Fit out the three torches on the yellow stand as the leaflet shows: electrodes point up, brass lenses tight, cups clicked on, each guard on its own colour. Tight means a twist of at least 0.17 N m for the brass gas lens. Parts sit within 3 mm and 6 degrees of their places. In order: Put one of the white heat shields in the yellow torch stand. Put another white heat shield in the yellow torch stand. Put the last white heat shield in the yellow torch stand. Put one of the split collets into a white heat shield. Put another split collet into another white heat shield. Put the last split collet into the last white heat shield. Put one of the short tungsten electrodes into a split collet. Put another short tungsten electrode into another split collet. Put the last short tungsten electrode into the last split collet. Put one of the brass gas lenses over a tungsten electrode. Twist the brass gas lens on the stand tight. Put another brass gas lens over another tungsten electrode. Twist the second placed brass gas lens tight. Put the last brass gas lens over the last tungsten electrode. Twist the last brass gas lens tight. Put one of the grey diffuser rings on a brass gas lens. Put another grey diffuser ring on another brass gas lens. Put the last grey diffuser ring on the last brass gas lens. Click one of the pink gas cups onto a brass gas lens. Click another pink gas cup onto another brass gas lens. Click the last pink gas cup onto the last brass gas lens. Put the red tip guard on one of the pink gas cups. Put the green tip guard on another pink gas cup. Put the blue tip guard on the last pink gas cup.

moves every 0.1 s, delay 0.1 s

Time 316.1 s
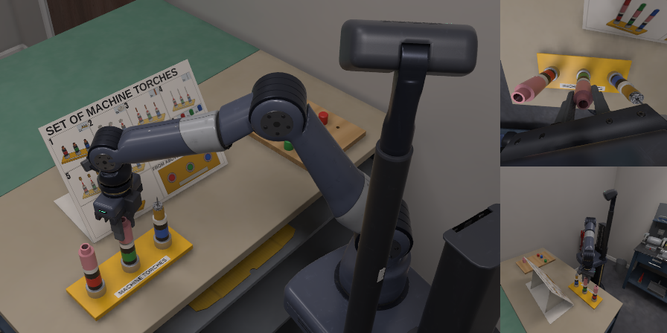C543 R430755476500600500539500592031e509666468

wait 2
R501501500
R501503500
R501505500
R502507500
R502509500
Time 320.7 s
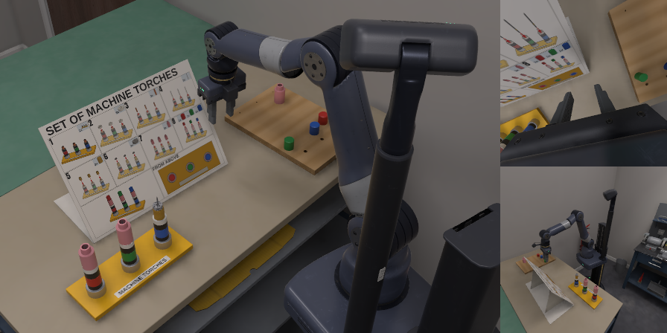C543 R483745567495600508582500557042e536659499

R526508545502508501500
R526510545501508500500
R527510546501509500500
R527510546502509501500
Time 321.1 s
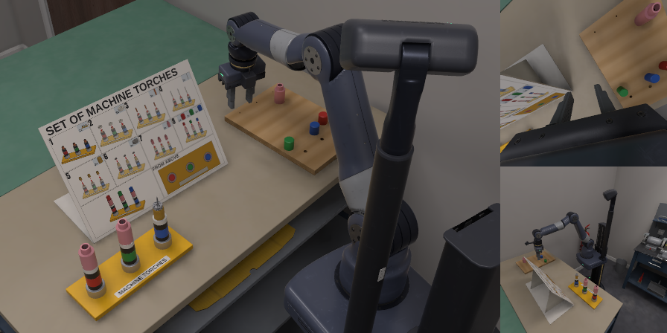C543 R495749587495599509589500546042e537665511

R527510546502509501500
R527512545502509500500
R526512544502508500500
R526513545502508501500
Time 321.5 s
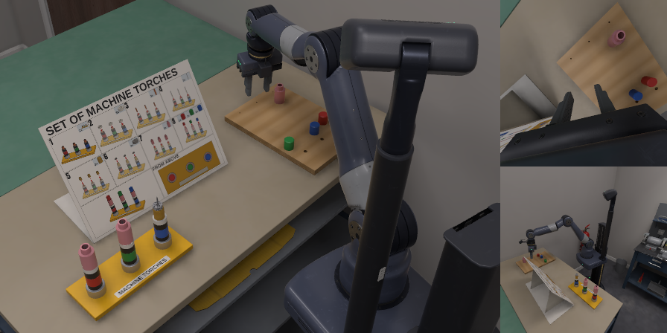C543 R506754607496599512594500534042e540674523

R526514545502509501500
R525515543502506500500
R524516540
R519515531501501500500
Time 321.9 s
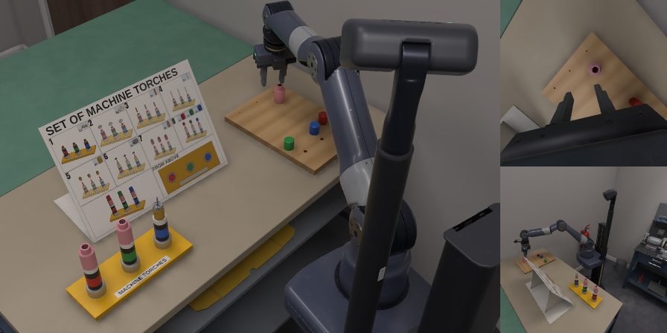C543 R518761626496599514597500525042e543689537

R512513519
R506508509
hold
R500500499
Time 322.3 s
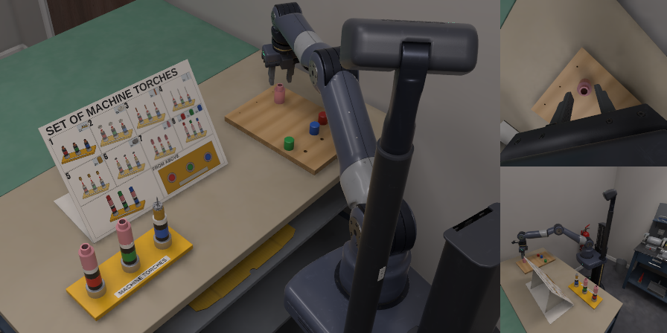C543 R521766632496599514597500525042e544695541

hold
R500499499
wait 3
R500506499
R500514499
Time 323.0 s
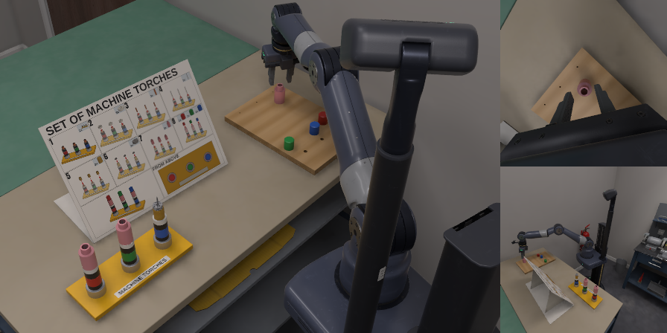C543 R521767632496599515597500525042e544695541

R501520499
R501521500
R501517499
R500512499
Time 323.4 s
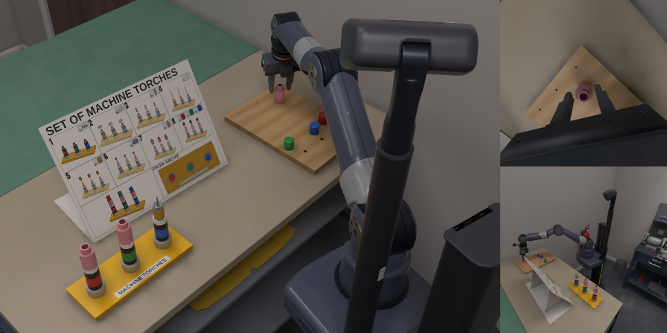C543 R521775632496599515597500525042e543698543

R500504499
R500501499
hold
hold
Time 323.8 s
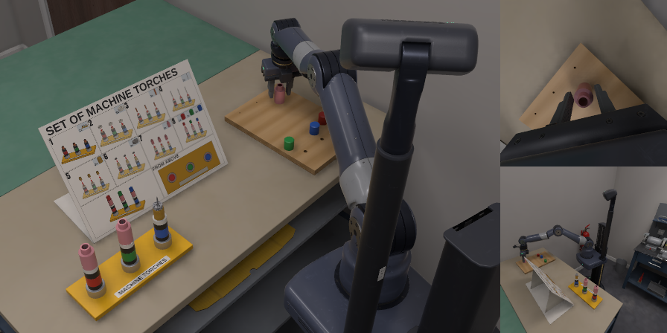C543 R521777632496599515597500525042e543698543

R501499499500500500460
R501499499500500500460
R501499499500500500460
R500499500500500500467
hold
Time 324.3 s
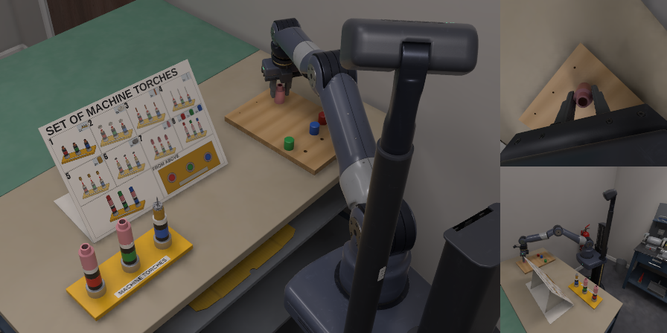C543 R521777632496599515597500525031e543699543

R500499499
R499497496
R496491491
R491484482500499500500
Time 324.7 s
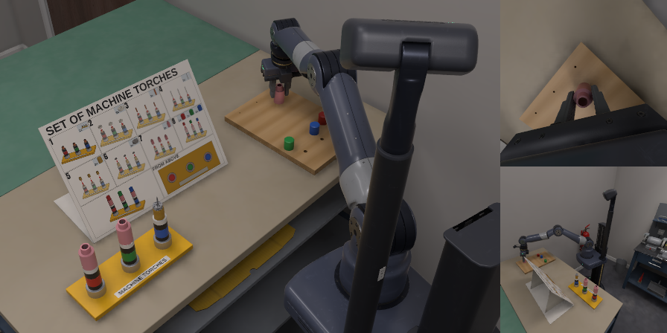C543 R520776630496599515597500525031e543696542

R484481467500496500500
R479480457500494500500
R477481453500492500500
R477482453500492500500
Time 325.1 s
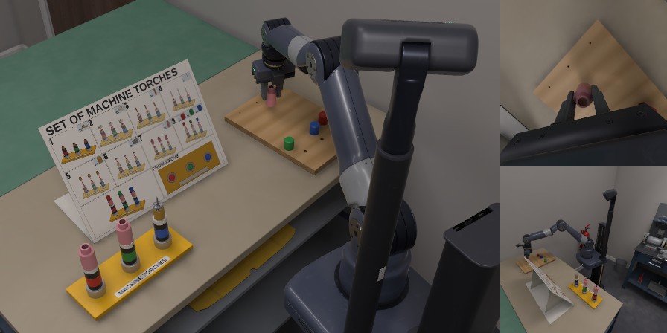C543 R511768614495599515594500533031e540680529

R476483453499492500500
R476483453499492500500
R476483452499491500500
R477483452500491500500
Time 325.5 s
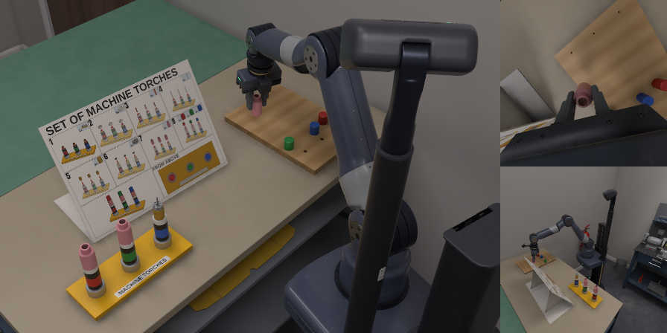C543 R500760593494599514589499545031e538668515

R477484453500492500500
R476485453499492500500
R476485452499491501500
R476484452499491501500
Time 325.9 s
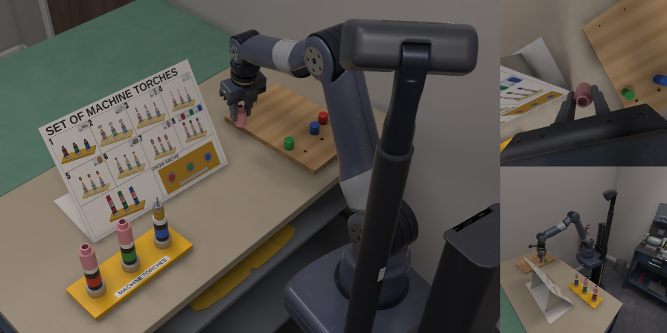C543 R489754573492599513583500556031e538660501

R476484453500492500500
R476485453500492500500
R476486452499492500500
R476486452499491500500
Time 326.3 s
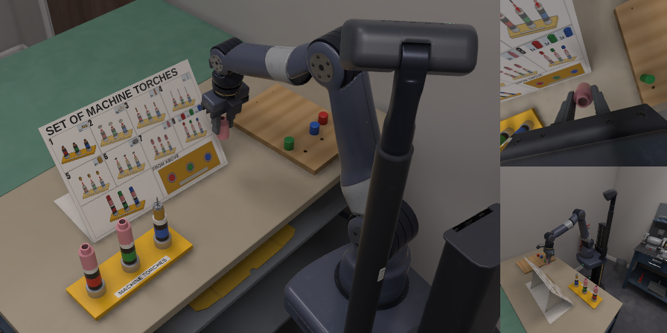C543 R478748552490599512576500566031e538655490

R476486453500491500500
R476486452500492500500
R476487452499492501500
R476487453499491501500
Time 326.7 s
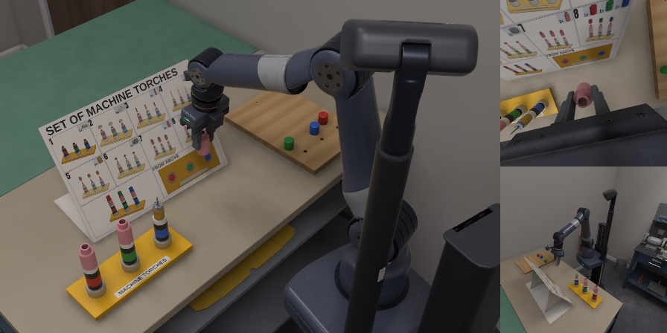C543 R466742531489599511566499575031e539653481

R476487453499491500500
R475488452499491500500
R475489453499492501500
R477491454500493501500
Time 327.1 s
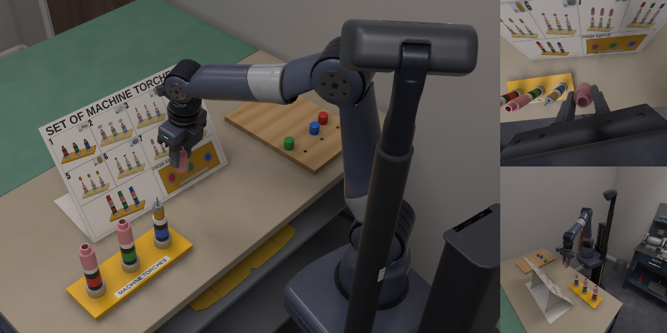C543 R455737511488599509556500583031e537652475

R477493454500495500500
R481499461499497500500
R487507475
R494514488
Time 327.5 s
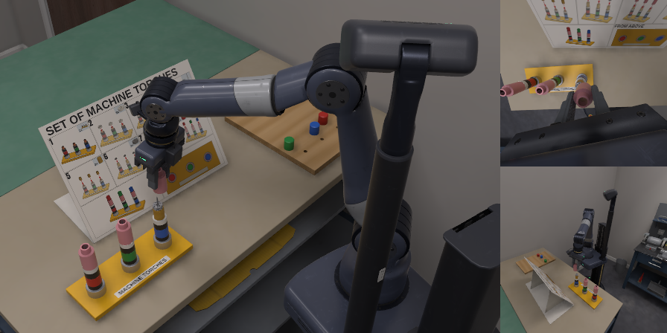C543 R446738494487599508552500586031e533653471

R499517496
R501514499
R501508500
hold
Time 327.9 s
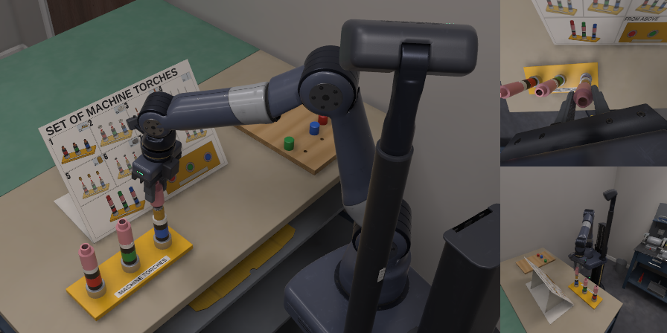C543 R445743493487599508552500586031e531654471

hold
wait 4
R502500501
R502501502
R502502502
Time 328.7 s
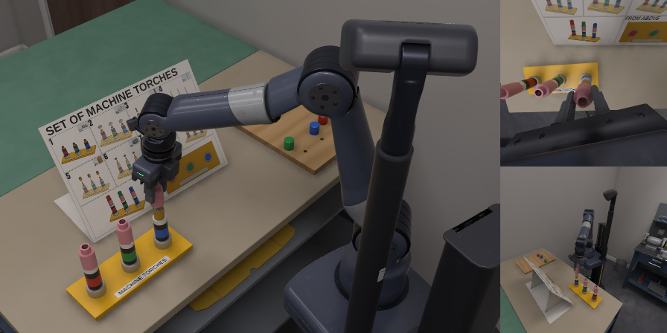C543 R446743493487599508552500586031e531654471

R501504501
R501505500
R501505500
R501504500
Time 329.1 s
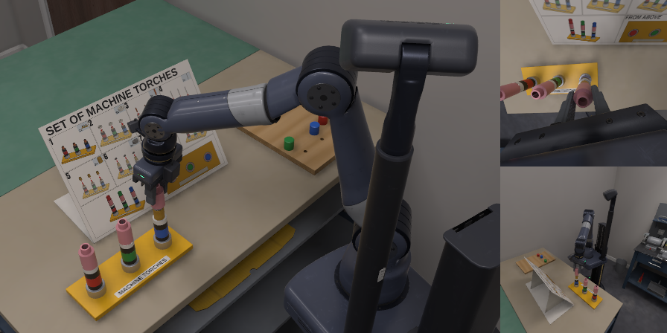C543 R446745494487599508552500586031e530654471

R501504501
R502504501
R502503500
R501503500
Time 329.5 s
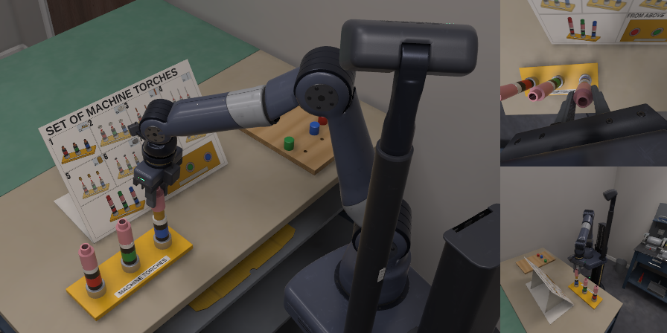C543 R446747494487599508552500586031e529655471

R501504500
R501505500
R501505501
R502505501
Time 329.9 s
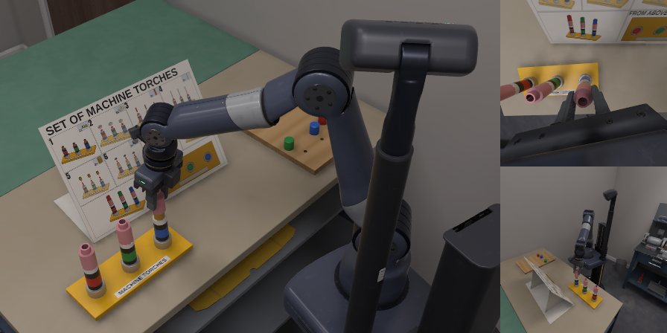C543 R445750494487599508552500586031e528655472

R502505500
R502505500
R501505501
R501504501
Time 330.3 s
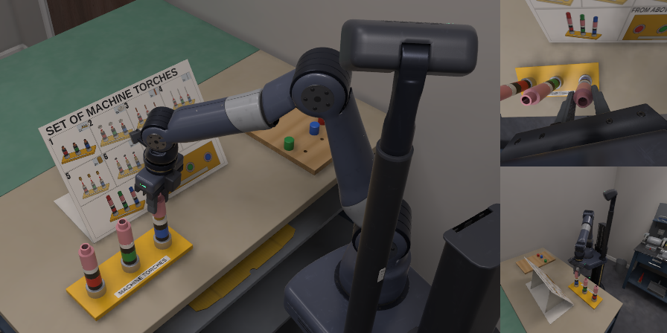C543 R446752494487599508552500586031e527655472

R501505501
R502505501
R502503501
hold
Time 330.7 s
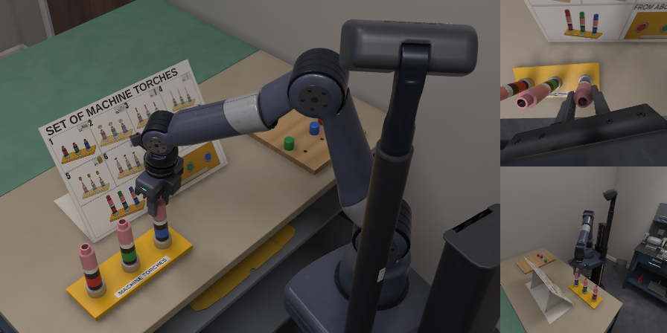C543 R446754494487599507552500586031e527656472

hold
R502501500
R502503500
R502505501
R502507501
R502508501
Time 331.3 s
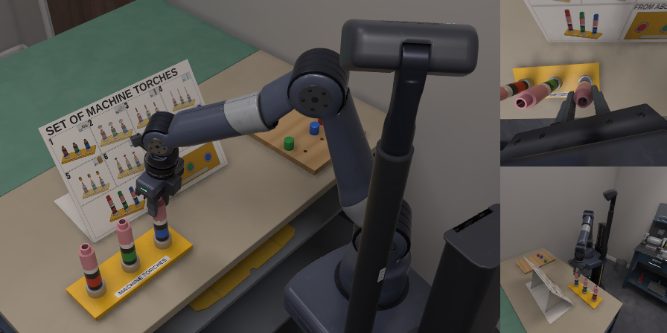C543 R446754494486599508552500586031e527656472

hold
hold
R502504501
R502501501
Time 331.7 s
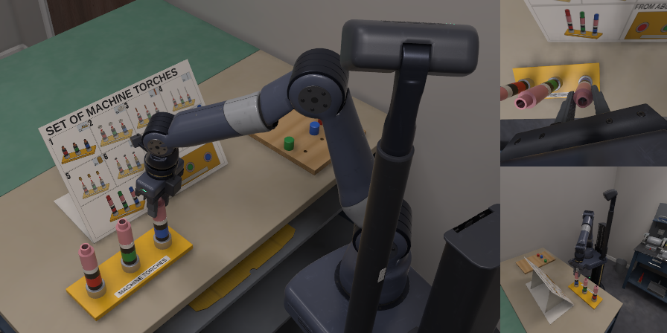C543 R445754493487599508552500586031e526656472

R502498501
R502496501
hold
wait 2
R502496501500500500511
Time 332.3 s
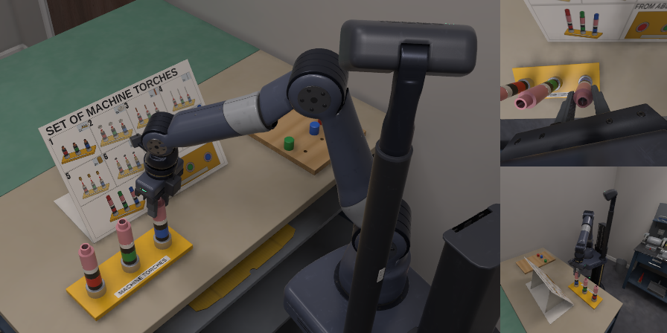C543 R445754493487599508552500586031e527656472

hold
hold
hold
hold
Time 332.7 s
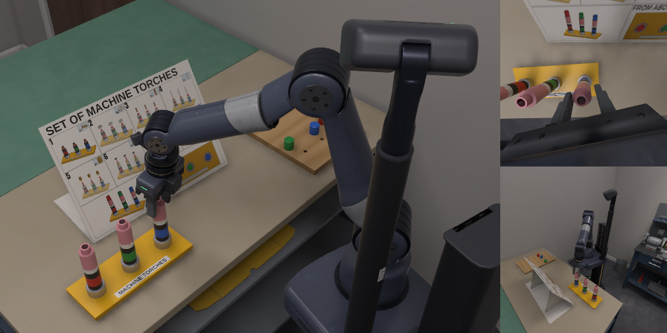C543 R446754494487599508552500586042e527656472

hold
hold
R501496500
R501488500
R503479502
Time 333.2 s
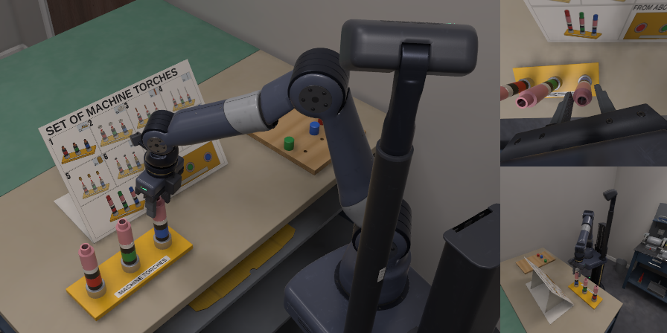C543 R446752494487599508552500586042e528655472

R507472507
R514471515500502500500
R524477526500505499500
R533486534499508498500
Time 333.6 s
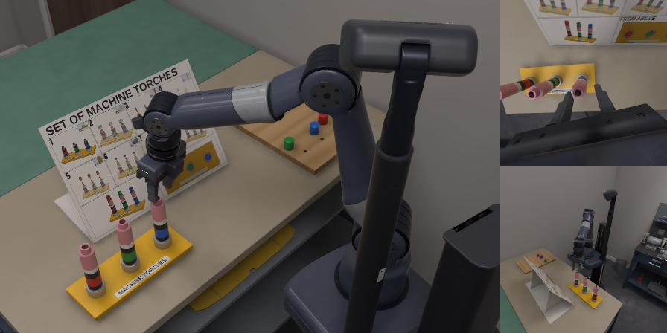C543 R450741498487599508553500585042e535652472

R536493539499510498500
R537499540499510499500
R537503539499510499500
R538505539500510498500
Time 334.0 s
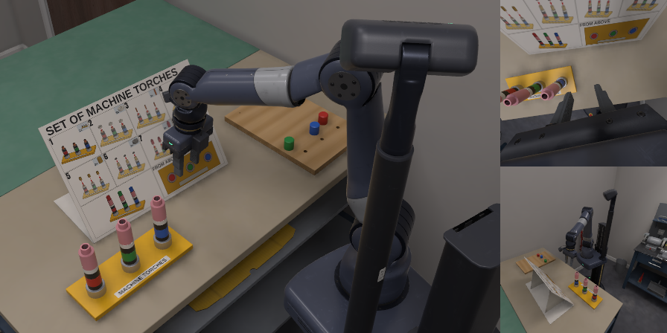C543 R465739515490599507565501576042e543650475

R537506539500511498500
R536507538499511499500
R537509539499510499500
R537510539499510498500
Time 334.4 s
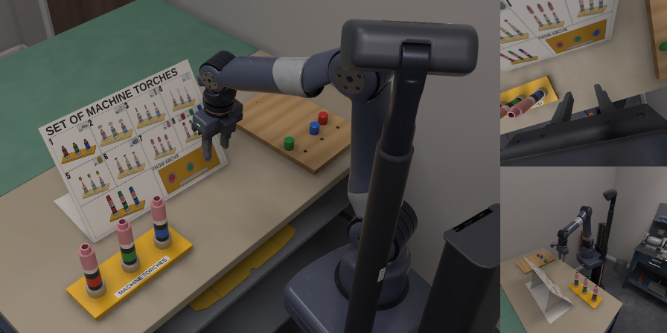C543 R482742532493599507576501565042e547650478

R535510538499510498500
R536511538500510499500
R536512538500510499500
R536512538499510499500
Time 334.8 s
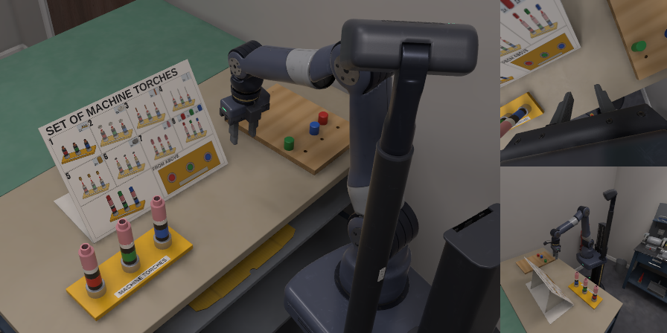C543 R497747548496600506585500553042e548651485

R535512538499511499500
R535513538499511499500
R535514538499510499500
R534514537499509499500
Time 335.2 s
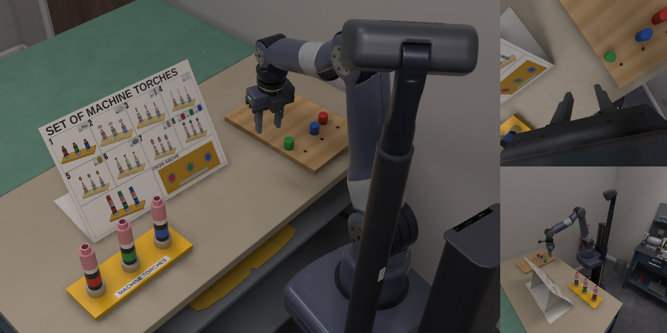C543 R513753565497600504592501538042e548655496

R535514537499510499500
R534514537499510499500
R534515537499510499500
R534516536499510499500
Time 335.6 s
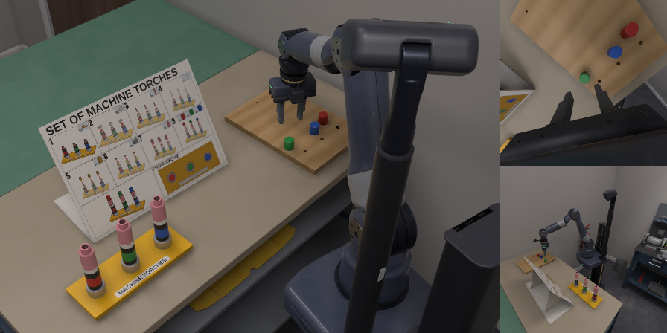C543 R528759581499600502597501524042e551661510

R534516536499510499500
R533516536500509499500
R533517535500506500500
R529517531500503500500
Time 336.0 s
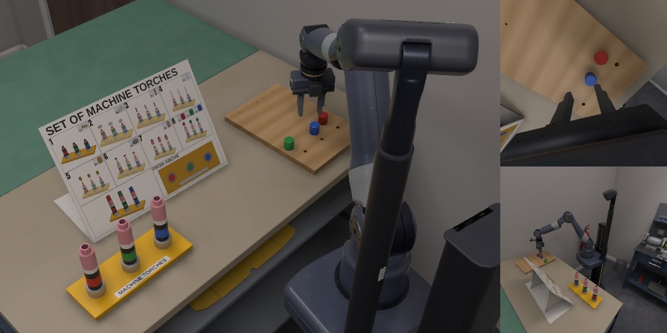C543 R543767597500600500599500511042e555670523

R521514523
R512510513
R505505504
R501501500
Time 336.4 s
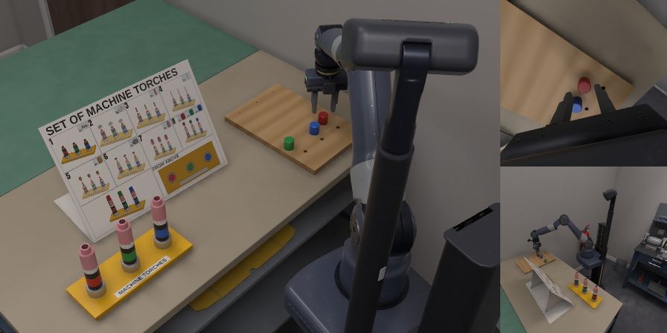C543 R551772605500600500600500509042e558676529

hold
hold
hold
R500501499
R500506499
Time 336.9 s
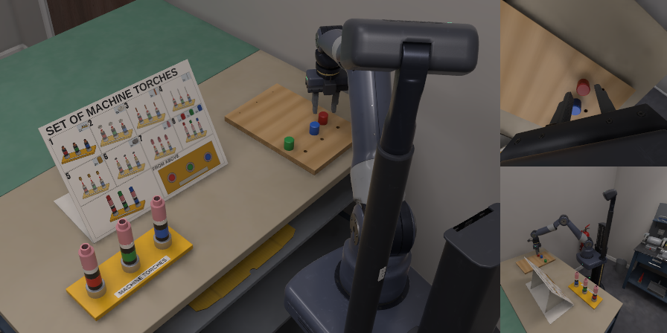C543 R551773605500600500600500509042e558676529

R500511500
R500513500
R500513499
R500509499
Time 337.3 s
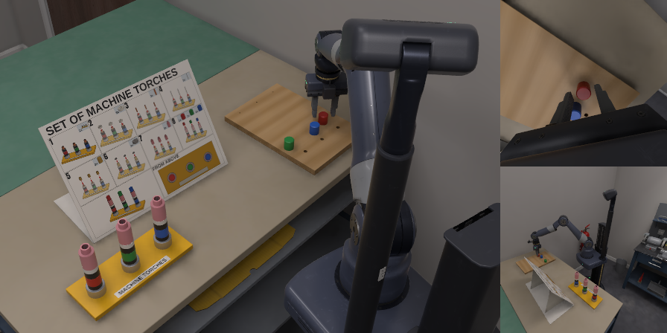C543 R551778606500600500600500509042e558678531

R500505499
R500502499
hold
hold
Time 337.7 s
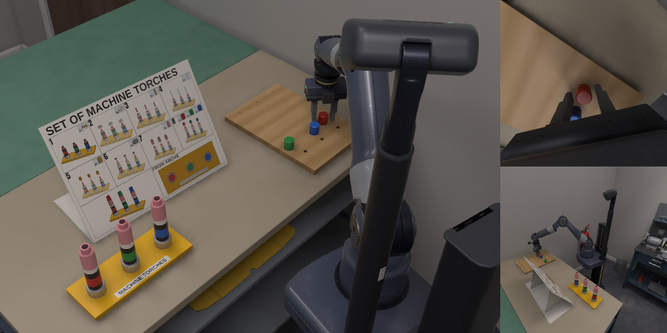C543 R551780606500600500600500509042e557679532

R501499499500500500460
R501499499500500500460
R501499499500500500461
hold
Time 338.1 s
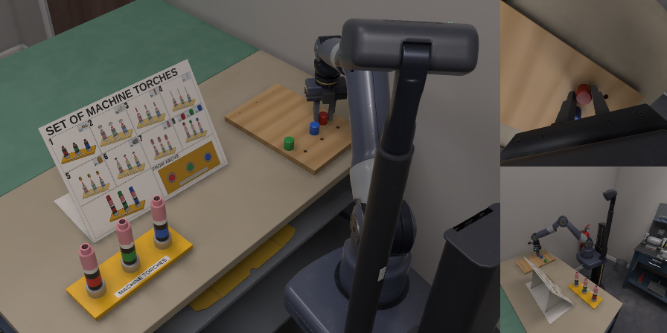C543 R551780605500600500600500509027e557679532

R500499499
R499491498
R497481496
R490471488
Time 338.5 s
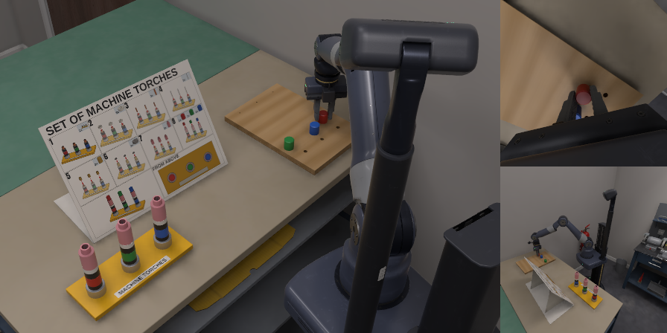C543 R550775604500600500600500509027e557677530

R482464479500498500500
R474464470500495500500
R470469466500493500500
R467475463500491500500
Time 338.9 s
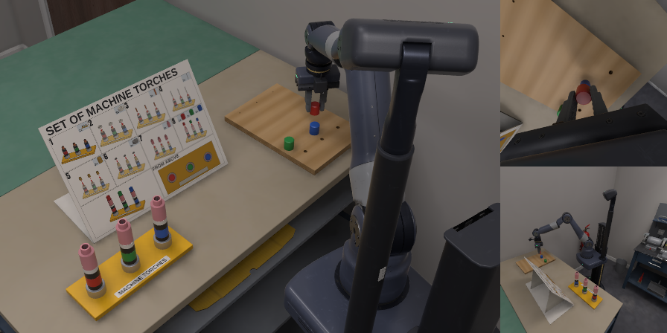C543 R540762594500600501599499515027e554666518

R466479462499490500500
R466481462499490500500
R466483461499490501500
R465485460500490501500
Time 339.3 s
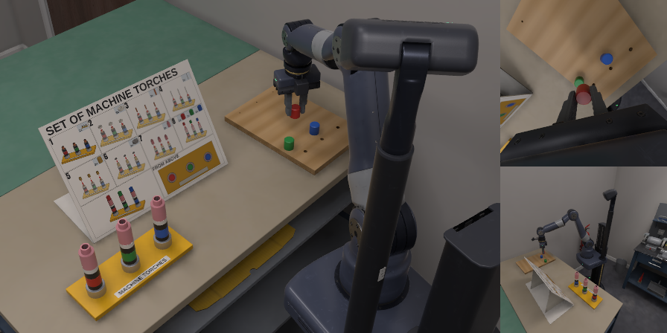C543 R524753577500600500595500530027e550658504

R464485460500490500500
R465486460499490500500
R465488461499490501500
R464489460500489501500
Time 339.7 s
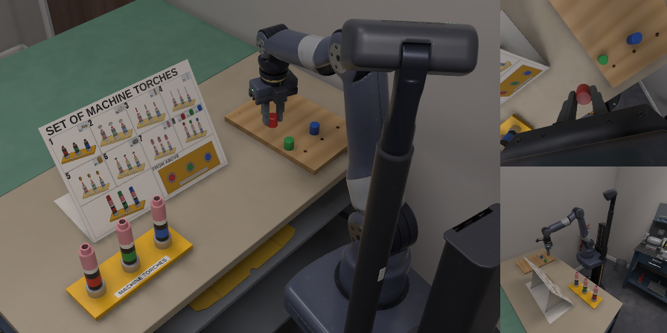C543 R508747560500600500590500544027e547654493

R464490459500489500500
R465490461499490500500
R465491461499490500500
R464491461500490501500
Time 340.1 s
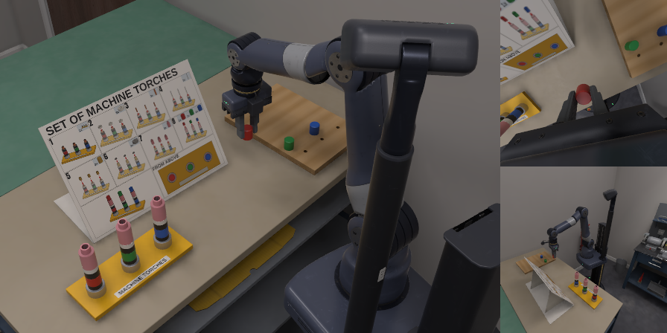C543 R490743541501600501580499560027e545652484

R464492460499489501500
R464493460499489500500
R464494461500490500500
R464493461500490501500
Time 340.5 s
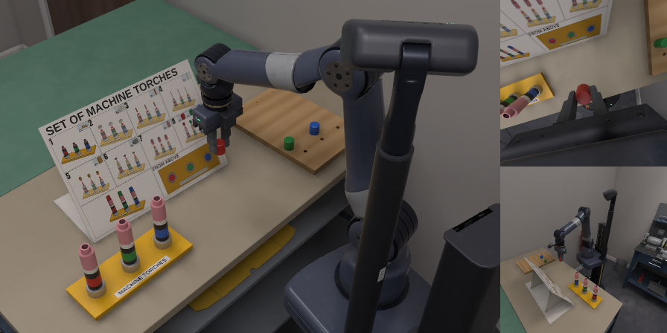C543 R475740525501600501571499571027e541652479

R463494460499489501500
R463494460499489501500
R464495461499490500500
R465495461499490500500
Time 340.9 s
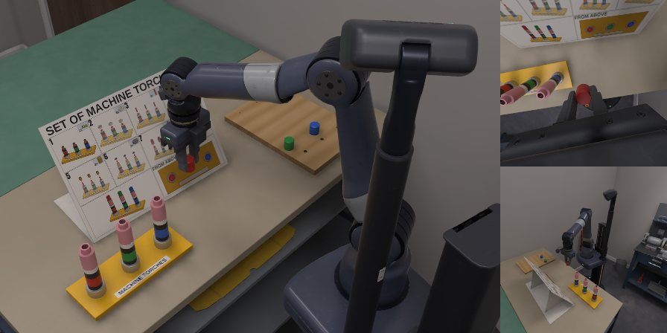C543 R459738508500600500558499581027e534653476

R464496460500490501500
R464496460500490501500
R464497460499489500500
R464497461499489500500
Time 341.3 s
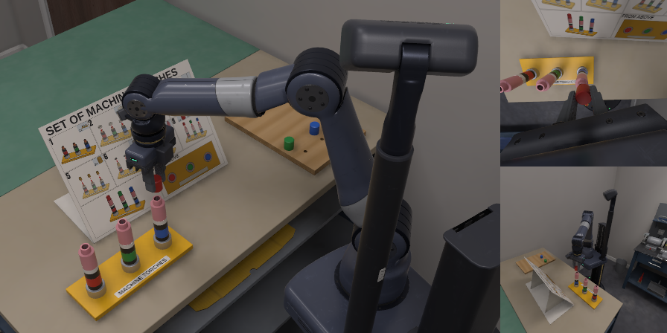C543 R442736490500600500545499589027e523658472

R464498461500490501500
R464499460500490501500
R464499460500490501500
R465501461499492500500
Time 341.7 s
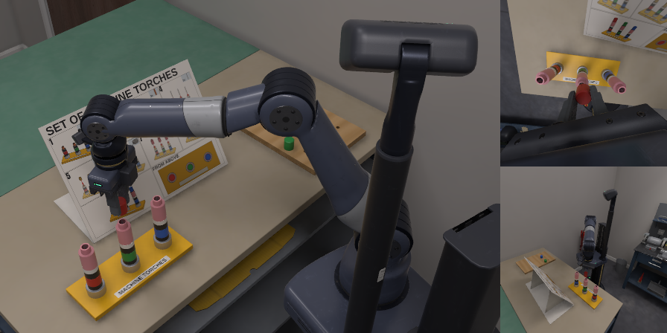C543 R426736473500600501530499595027e510665467

R465503461499496500500
R473506470
R483508480
R492506491
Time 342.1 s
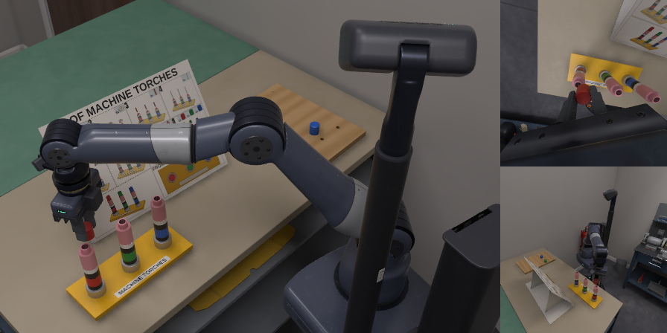C543 R413739459500600500527500596027e498675462

hold
R501500500
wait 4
R502500500
R503501501
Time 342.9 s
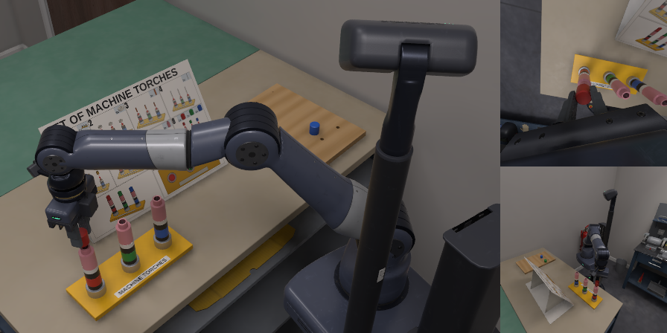C543 R413740459500600500527500596027e498676461

R503502501
R502504501
R501505500
R501505500
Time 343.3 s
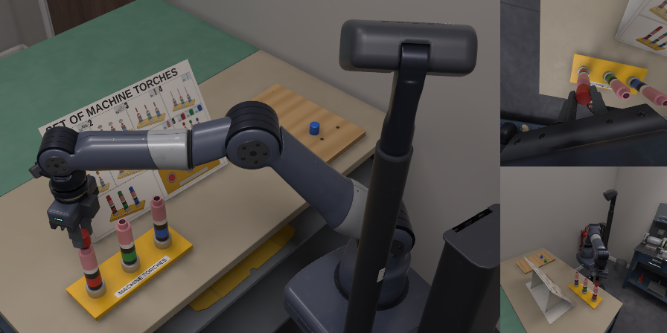C543 R413741459500600500527500596027e498676461

R501504500
R501504500
R501504500
R502503500
